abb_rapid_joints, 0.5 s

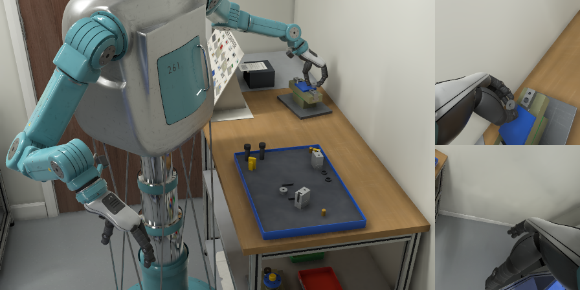R joints -22 29 46 124 53 -83 -15, 287 -482 1093, 0 0 -100, 100 0 0, 96, tips 15 -12 123, 21 106 124, 4 106 125. L joints -29 53 33 56 84 -38 -33, 211 741 959, -1 0 -100, -88 -47 1, 21, tips 15 -29 124, 24 -65 125, 6 -65 125. Torso joints 514. Base. Camera 910 -1150 1888, -44 73 -52, 86 51 -1
T_ROB_R: MoveAbsJ [-22.3,28.9,45.9,123.6,52.9,-82.9,-15.0], vmax, fine, tool0;
T_ROB_R: g_MoveTo 96.0;
T_ROB_R: Set_thumb [15.0,-12.0,123.1];
T_ROB_R: Set_index [21.2,105.6,124.3];
T_ROB_R: Set_middle [4.0,106.3,125.3];
T_ROB_L: MoveAbsJ [-28.7,52.9,33.4,56.3,84.0,-38.4,-33.3], vmax, fine, tool0;
T_ROB_L: g_MoveTo 21.5;
T_ROB_L: Set_thumb [14.6,-28.8,124.2];
T_ROB_L: Set_index [24.1,-65.1,124.9];
T_ROB_L: Set_middle [6.3,-65.4,125.4];
Set_torso [513.7];
Set_base [0.0,0.0,0.0];

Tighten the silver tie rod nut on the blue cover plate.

T_ROB_R: MoveAbsJ [-22.2,29.0,45.9,123.6,52.8,-83.0,-14.9], vmax, fine, tool0;
T_ROB_L: MoveAbsJ [-21.8,42.5,37.4,72.9,24.0,-52.2,41.0], vmax, fine, tool0;
T_ROB_L: g_MoveTo 25.7;
T_ROB_L: Set_thumb [15.3,-26.7,124.2];
T_ROB_L: Set_index [24.1,-66.8,124.9];
T_ROB_L: Set_middle [6.3,-67.3,125.3];
Set_base [-0.1,0.1,0.0];
